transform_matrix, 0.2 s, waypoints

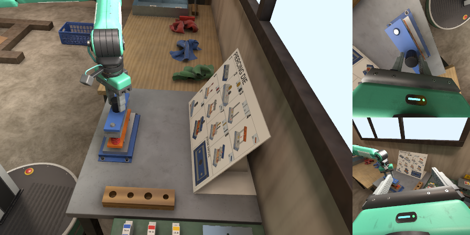R 451 -312 412, 77 62 -15, 63 -77 11, 110. L 560 60 154, 0 0 -100, -81 58 0, 40. Camera 785 -515 671, -4 72 -69, 99 11 5
right matrix: 0.046 0.634 0.772 0.451 0.180 -0.765 0.618 -0.312 0.983 0.110 -0.150 0.412; gripper: 0.110
left matrix: -0.582 -0.814 -0.001 0.560 -0.814 0.582 -0.004 0.060 0.004 -0.001 -1.000 0.154; gripper: 0.040

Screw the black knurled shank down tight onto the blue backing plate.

right matrix: 0.046 0.634 0.772 0.451 0.181 -0.765 0.618 -0.312 0.982 0.112 -0.150 0.411
left matrix: -0.149 -0.989 0.000 0.559 -0.989 0.149 -0.003 0.060 0.003 0.000 -1.000 0.154
